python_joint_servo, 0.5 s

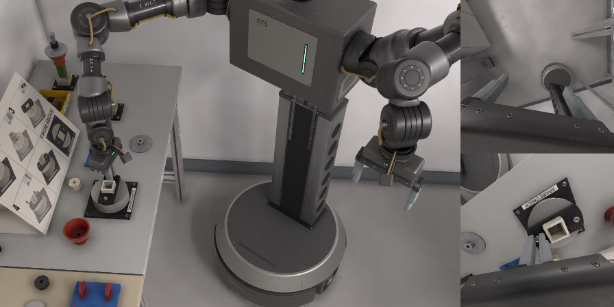R joints 91 35 -121 88 -60 2 37, 547 -313 77, 0 0 -100, 96 29 0, 9. L joints -12 141 17 110 -66 45 134, 416 445 464, 0 0 -100, 0 -100 0, 110. Torso joints 821. Camera 1184 621 1413, -52 -39 -76, -60 80 0
right.servo_j([1.592, 0.603, -2.107, 1.537, -1.048, 0.031, 0.640])
right.gripper.move(0.009)
left.servo_j([-0.216, 2.466, 0.293, 1.926, -1.145, 0.782, 2.344])
left.gripper.move(0.110)
torso.move(0.821)

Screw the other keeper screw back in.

right.servo_j([1.497, 0.632, -1.921, 1.506, -1.180, -0.037, 1.685])
right.gripper.move(0.000)
